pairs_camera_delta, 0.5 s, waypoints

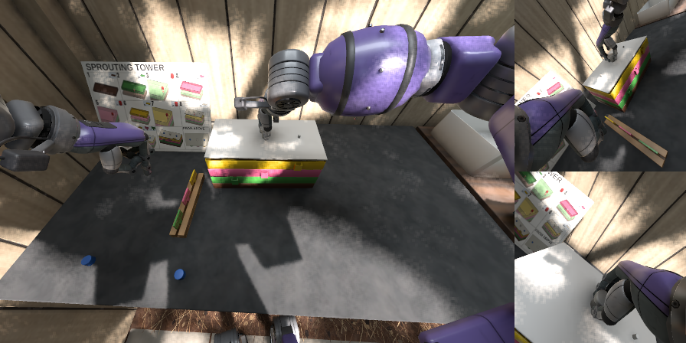R 25 -114 498, 0 59 81, -10 -80 59, 14, tips 16 32 123, 24 61 125, 6 61 125, -10 43 55. L -242 -2 372, -3 64 77, -50 66 -56, 0, tips 21 -44 80, 18 -47 124, 6 -44 74, -10 -41 67. Base. Camera 479, 0 -63 -78

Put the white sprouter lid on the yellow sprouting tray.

R: position x=+0 y=+3 z=+4 grip=-14 thumb thumb_x=+2 thumb_y=+16 thumb_z=-5 index index_x=-2 index_y=-9 index_z=-3 middle middle_x=+0 middle_y=-9 middle_z=-4 ring ring_x=+0 ring_y=+0 ring_z=+0 | L: position x=+0 y=+0 z=+0 thumb thumb_x=+0 thumb_y=+0 thumb_z=+0 index index_x=+0 index_y=-1 index_z=+1 middle middle_x=+0 middle_y=+0 middle_z=+0 ring ring_x=+0 ring_y=+0 ring_z=+0
